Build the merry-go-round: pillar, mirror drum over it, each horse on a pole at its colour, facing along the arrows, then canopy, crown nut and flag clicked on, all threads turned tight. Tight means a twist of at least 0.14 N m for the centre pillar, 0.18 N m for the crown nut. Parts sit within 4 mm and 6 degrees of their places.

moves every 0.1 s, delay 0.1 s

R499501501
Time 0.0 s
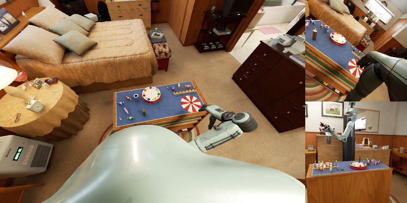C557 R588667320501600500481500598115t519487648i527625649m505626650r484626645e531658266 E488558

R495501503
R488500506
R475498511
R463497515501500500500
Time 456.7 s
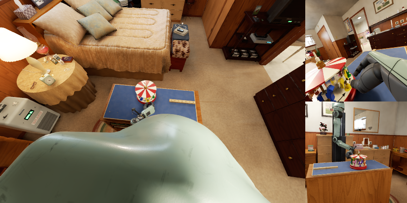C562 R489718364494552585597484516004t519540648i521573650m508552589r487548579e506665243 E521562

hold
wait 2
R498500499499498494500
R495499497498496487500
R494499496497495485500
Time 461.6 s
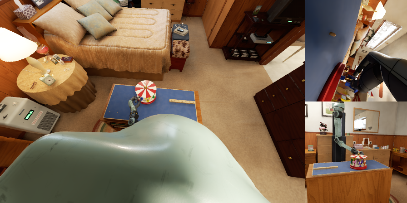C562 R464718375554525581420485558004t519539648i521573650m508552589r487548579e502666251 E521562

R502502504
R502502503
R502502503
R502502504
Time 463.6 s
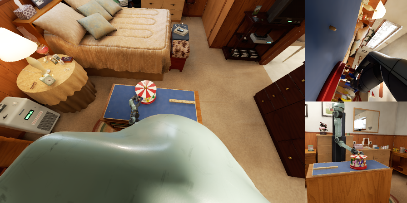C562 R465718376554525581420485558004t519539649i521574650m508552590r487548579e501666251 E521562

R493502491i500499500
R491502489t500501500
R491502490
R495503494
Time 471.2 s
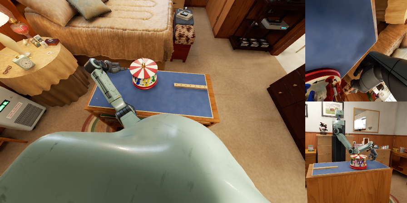C562 R442648404582537544443558558004t519540649i521573650m508552590r487548579e461640304 E521562

hold
hold
hold
R501503500504504500500
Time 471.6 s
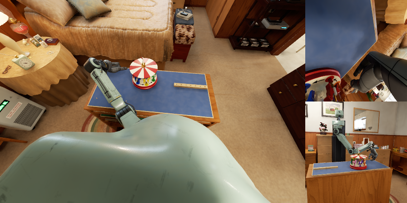C562 R442647404582537544443558558004t519540649i521573650m508552590r487548579e461639304 E521562

R501504499508508501500
R501504498510510501500
R501504498510510501500
R502505498511510501500
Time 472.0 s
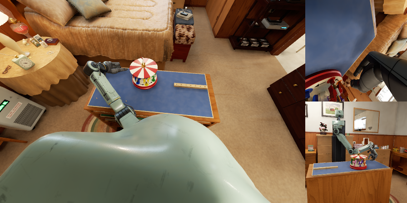C562 R442647402586533538450550571004t519540649i521573650m508552590r487548579e460640302 E521562

R503505498512511501500
R503504497512512502500
R503504498512512502500
R503504498512512502500
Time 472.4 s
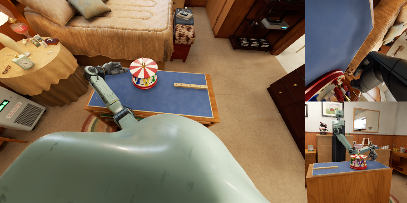C562 R444648400591529528463534586004t519540649i521573650m508552590r487548579e459641300 E521562

R504504498512512502500
R504504498511512502500
R504504499511512502500
R504503499511511503500
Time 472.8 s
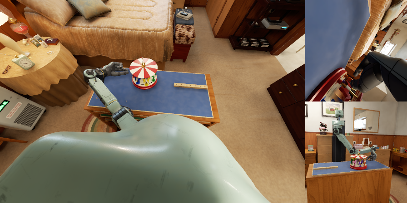C562 R446649398595528516479517596004t519540649i521573650m508552590r487548579e457639300 E521562

R504503499510510503500
R504503499509509502500
R504503500508509502500
R502502501505505501500
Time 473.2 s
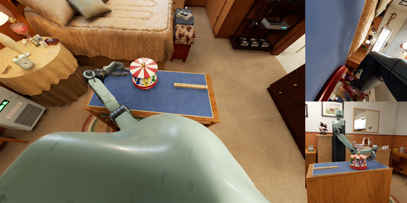C562 R448650397595530506494501600004t519540649i521573650m508552590r487548579e455637302 E521562

hold
hold
R500502501
hold
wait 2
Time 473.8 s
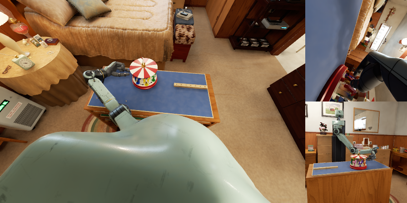C562 R448650397595531504496498600004t519540649i521573650m508552590r487548579e454636303 E521562

R501502502500502500500
R503502502500504500500
R506501502
R508501502
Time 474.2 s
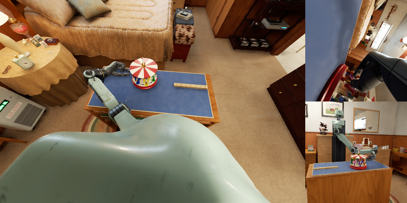C562 R449650397595530501500498600004t519540649i521573650m508552590r487548579e453634304 E521562

R510502501
R509502501
R506502501
R504501502
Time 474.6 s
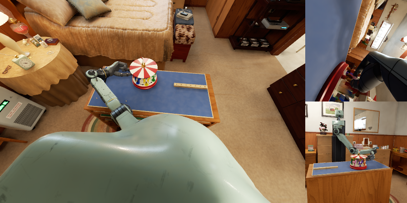C562 R453650397595531501500498600004t519540649i521573650m508552590r487548579e456637303 E521562

R503502502
R502502502
R502502501
R503502501
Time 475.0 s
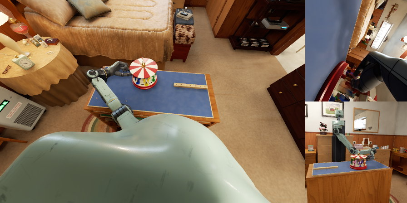C562 R454650397595531501500498600004t519540649i521573650m508552590r487548579e457637303 E521562

R503502501
R502501502
R503502502
R504502501t500499500
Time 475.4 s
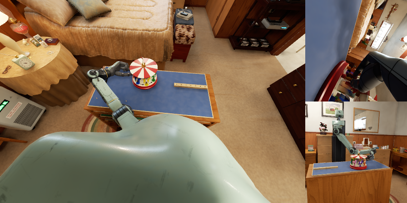C562 R455650397595531501500498600004t520540649i521573650m508552590r487548579e457638303 E521562

R504502501
hold
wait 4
R502502501t499498500i500501499
R500502501
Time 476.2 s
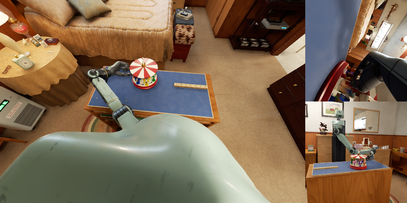C562 R455650397595531501500498600003t520540648i521573650m508552590r487548579e458638303 E521562

R497503501
R493502501i500502500
R489501502t501506499i501496499m500500499r500500499
R487502502t501512497i501490498m500499496r500500497
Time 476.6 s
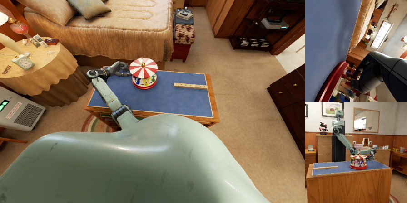C562 R453650397595530501500498600005t519538648i521573649m508552590r487548579e456637303 E521562

R488502501t502517495i502485496r500500496
R489502501t501512496m500500496r500500496
Rt499491503i498509503m500500503r500500503
Rt499490503m500500503
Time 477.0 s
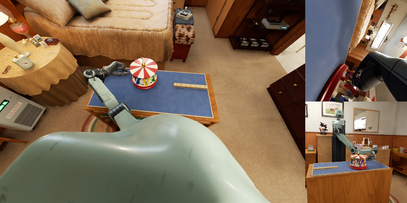C562 R448650397595530501500498600000t520549646i523564647m508552585r487548575e453634304 E521562

R500502501i499508502
Rm500501502
hold
hold
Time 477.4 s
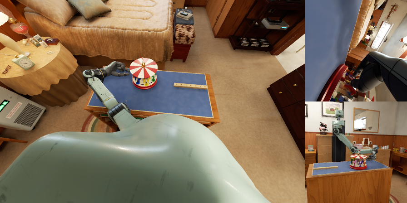C562 R448650397595531501500498600004t519540649i521573650m508552589r487548580e453634304 E521562

hold
R501502512496500501500t500497500i499503500
R502502522493501502500t500493500i499506500
R503502528492501503500t500490500i499509500
R505503530491500504500t500490500i499510500
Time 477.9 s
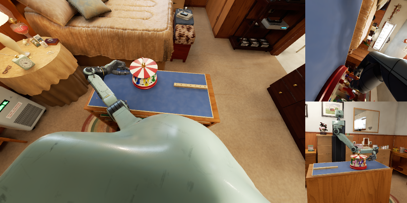C562 R448650401595532498501504600008t519537649i521576650m508553590r487548580e452629309 E521562

R508502531491500505500
R512502532491500506500
R514503533492500507500
R516503533492500508500
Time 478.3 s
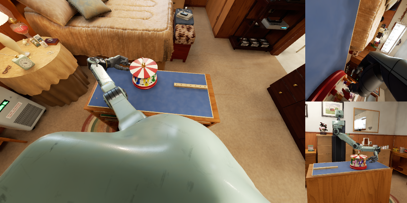C562 R452651413593537493501517598023t519527649i520585650m508553590r487548580e451615321 E521562

R518503530493499509500
R519503527495499509500
R519503523496500508500
R517502520497500507500
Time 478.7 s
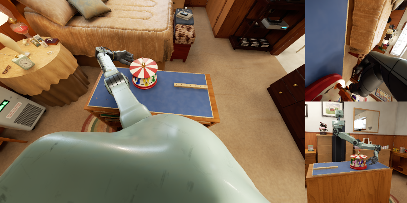C562 R461651424588547488498527596023t519527649i520586650m508553590r487548580e456602332 E521562

R510503514499500505500
hold
hold
hold
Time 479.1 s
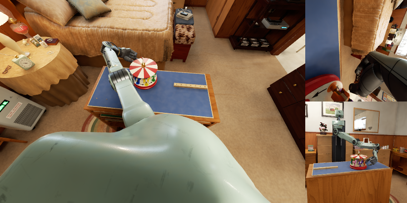C562 R466651428584553487496530595023t519527649i520586650m508553590r487548580e460600334 E521562

hold
hold
hold
R500503503
R501503501
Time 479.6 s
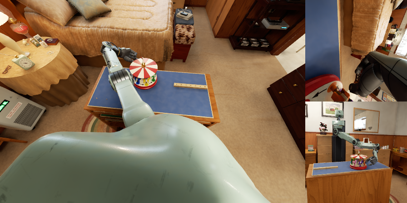C562 R466651428584553487496529596023t519527649i520586650m508553590r487548580e460601334 E521562

R502503501
R502502501
R501502501
R500502502
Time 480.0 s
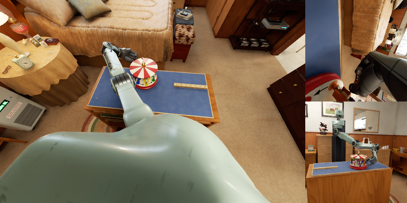C562 R467651427584553487496529596023t519527649i520586650m508553590r487548580e461606333 E521562

R500502502
hold
hold
hold
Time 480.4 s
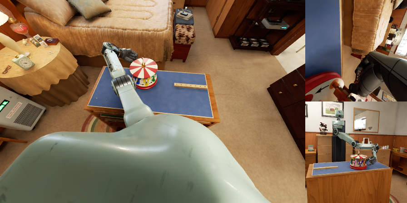C562 R467651426584553487496529596023t519527649i520586650m508553590r487548580e462607332 E521562

hold
hold
R500502503
hold
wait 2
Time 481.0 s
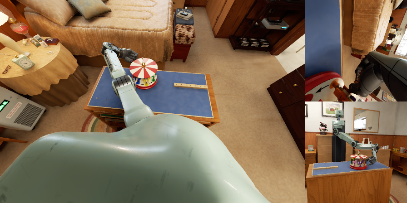C562 R467651426584553487496529595023t519527649i520586650m508553590r487548580e462608332 E521562

R499502503
R500502502
hold
hold
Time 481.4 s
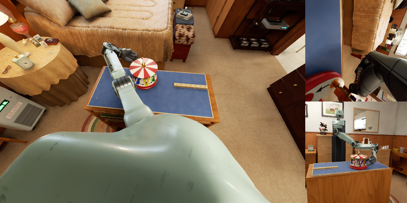C562 R468651426584553487496529596023t519527649i520586650m508553590r487548580e462608331 E521562

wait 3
R500502503
hold
R499503503499501500500
hold
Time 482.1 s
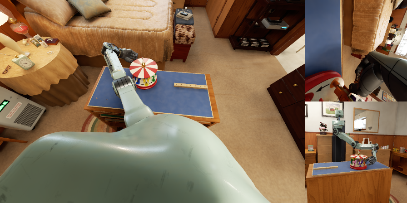C562 R468651426584553487496529596023t519527649i520586650m508553590r487548580e462609331 E521562

hold
hold
hold
R498502505
R497502507
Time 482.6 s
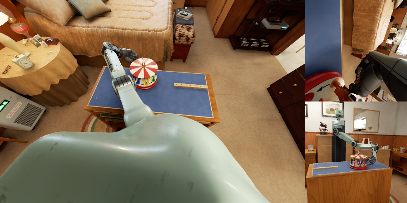C562 R468651426584553486497530595023t519527649i520586650m508553590r487548580e462608332 E521562

R496502508500499500500
R494503510
R494503510
R496502508
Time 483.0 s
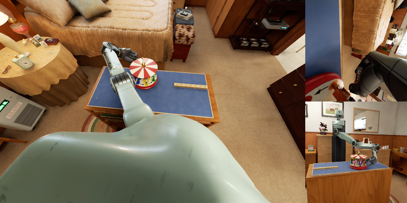C562 R466651428584552486497530595023t519527649i520586650m508553590r487548580e460601334 E521562

hold
hold
hold
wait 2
R498502505e498518493
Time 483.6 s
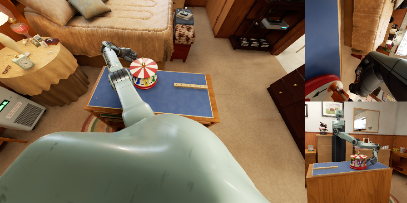C562 R466651428584553487496530595023t519527649i520586650m508553590r487548580e460600335 E521562

Re498523493
R499502504e498525493
Re498526493
Re498528494
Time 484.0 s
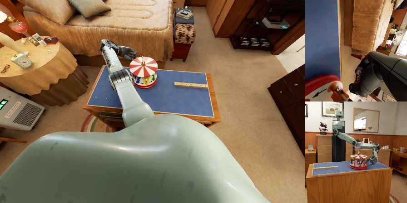C562 R466648428584553487496530595023t519527649i520586650m508553590r487548580e460601334 E521562

R500502503e497529494
Re497526495
Re497524496
R499501503500501499500e496523496
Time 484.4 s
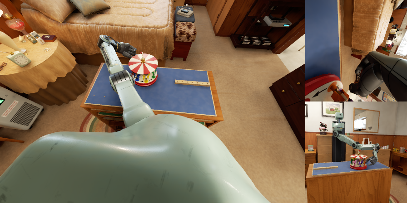C562 R466641428584553487496530595023t519527649i520586650m508553590r487548580e460602334 E521562

R499502503e496524496
Re496521496
hold
Re497512495
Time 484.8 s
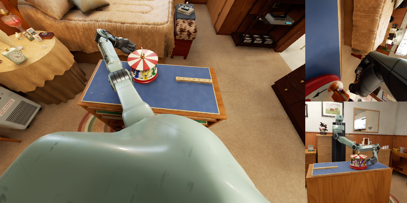C562 R466632428584552486497530595023t519527649i520586650m508553590r487548580e460600334 E521562

hold
hold
hold
hold
